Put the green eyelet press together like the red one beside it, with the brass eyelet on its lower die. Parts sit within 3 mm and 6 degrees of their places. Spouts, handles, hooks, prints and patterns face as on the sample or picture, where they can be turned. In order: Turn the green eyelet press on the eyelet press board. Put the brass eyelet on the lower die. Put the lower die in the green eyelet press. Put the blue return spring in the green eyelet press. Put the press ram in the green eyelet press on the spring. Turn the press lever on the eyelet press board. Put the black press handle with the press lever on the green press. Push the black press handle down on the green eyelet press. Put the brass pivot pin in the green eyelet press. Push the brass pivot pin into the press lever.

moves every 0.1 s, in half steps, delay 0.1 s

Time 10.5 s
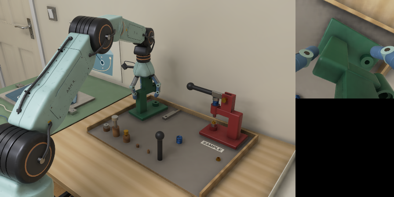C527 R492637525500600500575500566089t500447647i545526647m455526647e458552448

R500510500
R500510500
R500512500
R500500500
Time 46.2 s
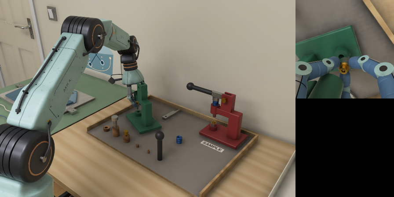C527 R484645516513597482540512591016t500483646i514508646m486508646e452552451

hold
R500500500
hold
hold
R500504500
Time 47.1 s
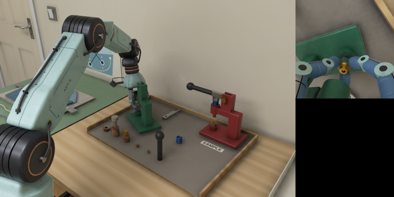C527 R485648514513597481540512591016t500483646i514508646m486508646e452552451

hold
hold
hold
R500504500
R500508500
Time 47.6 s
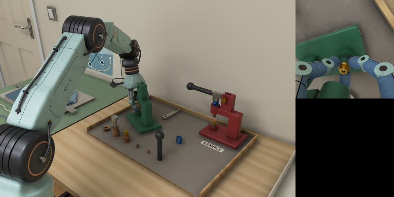C527 R485649514513597482540512591016t500483646i514508646m486508646e452552451

R500510500
R500508500
hold
R499502502
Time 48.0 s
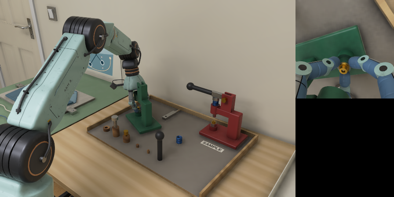C527 R485650514513597481540512591016t500483646i513508646m486508646e453553451

hold
hold
Rt500509496i489493493m511494494
Rt500503499i496497498m504498498
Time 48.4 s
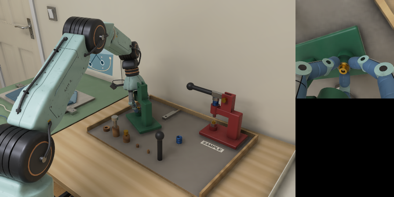C527 R485651514513597482540512591016t500483646i513508646m486508646e453553451

Rt500499500i501500500m499500500
Rt500497500i503502500m497501500
Rt500495500i505503500m496502500
Rt500494500i508505501m494504500
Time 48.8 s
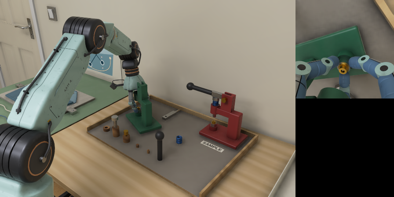C527 R485650515513597482540512591021t500480646i515508646m484509646e453553451

Rt500496500i509505501
Ri505503501m497502500
Ri501501500
hold
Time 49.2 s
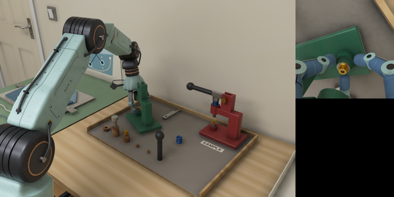C527 R485651515513597482540512591034t500475646i522513646m479512646e453553451

hold
R495484507
R489468519
R476470549500502500500
R469476567503506499500t500496500i503501500m496502500
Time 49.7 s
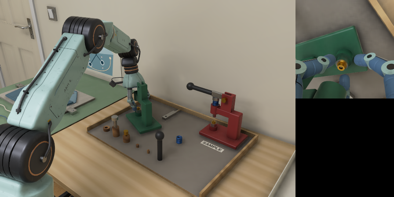C527 R483646518513597482541512591033t500475646i522513646m479512646e451555453

R478450547508516495500
R495416513514526492500
R508398490516532491500
R513396483516534491500
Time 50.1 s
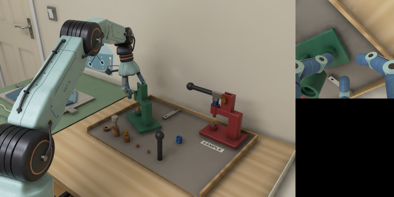C527 R480636526514598486551505586040t500472646i524514646m475514646e449554453

R514398480516534491500
R517402477516534491500
R527408463516534491500
R538422448516532491500
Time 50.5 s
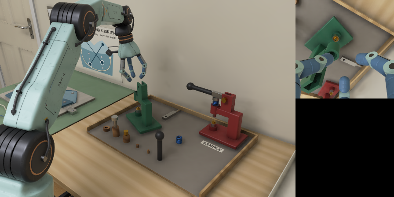C527 R483613522518598494571491570041t500471646i525514646m475514646e447540443

R552446436514528492500
R560468424511522493500
R564486419508518496500
R564496419508514496500
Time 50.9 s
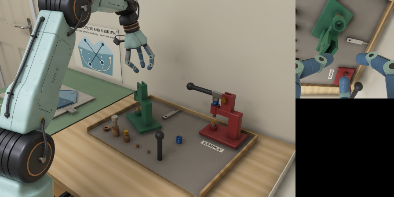C527 R494601509523597501583480552041t500471646i525514646m475514646e448528428

R566500420508512496500
R564502419505512498500
R565508417505514498500
R562518420506514496500
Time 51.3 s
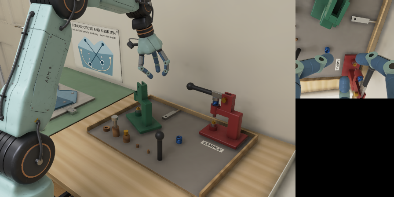C527 R510601489525597504588475540041t500471646i525514646m475514646e449520414

R554542430506512496500
R544564444505510498500
R534582459505510498500
R523596472503508497500
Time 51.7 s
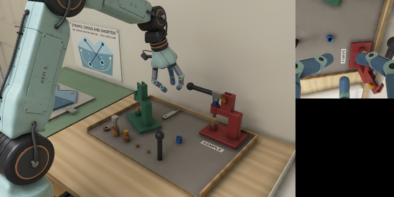C527 R521612474528596506591472531041t500471646i525514646m475514646e451519410

R516602480503506499500
R512600485503504499500
R512602485503504499500
R511594487503504499500
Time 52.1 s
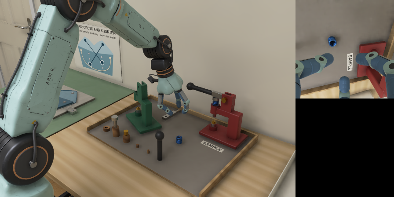C527 R524634470529595507592470526041t500471646i525514646m475514646e458524416

R509574488503504499500
R505550491
R502526494503502499500
hold
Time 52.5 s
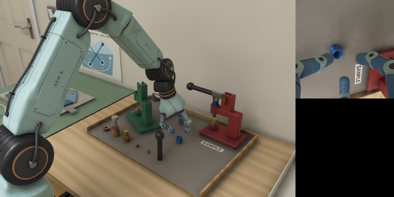C527 R526648468529595508592470524041t500471646i525514646m475514646e462528419

R500500500500500500500
hold
R499504502
R496518499
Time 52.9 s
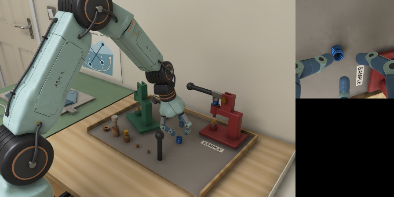C527 R526649468530595508592469523041t500471646i525514646m475514646e463529419

R495534496498500499500
R497540497
R498536499
R500522500
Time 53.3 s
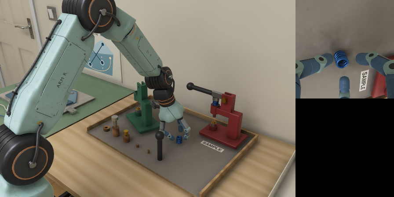C527 R525656467530595507592469524041t500471646i525514646m475514646e465532423

R500506500
hold
hold
Rt500504500i496498500m504498500
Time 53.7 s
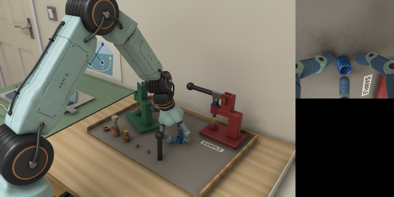C527 R525657467530595507592469524041t500471646i525514646m475514646e466532423

hold
Rt500504500i496498500
Rt500504500i496498500m504498500
Rt500504500i496498500m504498500
Rt500504500i496498500
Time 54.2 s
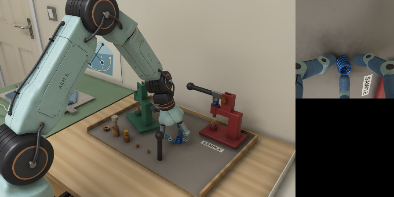C527 R525657467530595507592469524032t500476646i520512647m479512646e466532423

Rt500504500i496498500m504498500
Rt500504500i496497500m504498500
Rt500504500i496497500m504498500
Rt500502500i499500500m502499500
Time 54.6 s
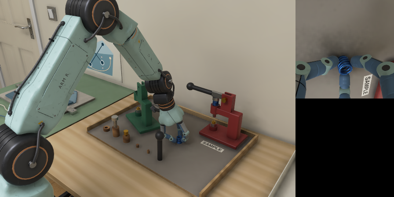C527 R525657467530595507592469524022t500481646i516509647m483510647e466532423

Rt500503498i495497497m505497497
Rt500507497i489494494m510494495
Rt500510495i486492492m513492492
Rm512493494
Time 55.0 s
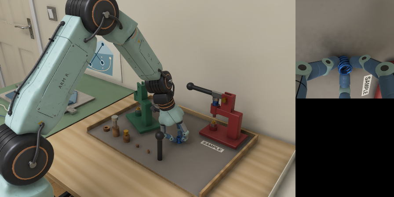C527 R525657467530595507592469524019t500482646i515508646m485509646e466532423

hold
hold
R503480499
R503458499500498500500
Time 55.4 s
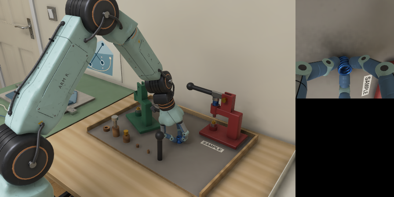C527 R525657467530595507592469524018t500483646i514508646m485508646e465532422

R500434500503496499500
R498418499503492499500
R499404497505486498500
R501398498507482498500
